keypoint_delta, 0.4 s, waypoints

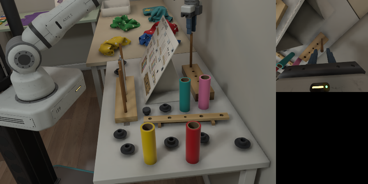R 213 392 1143, 0 100 -1, 62 0 78, 30. Camera 623, -5 53 85, 100 9 0

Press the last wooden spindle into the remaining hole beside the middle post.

R502583498500500501500499501
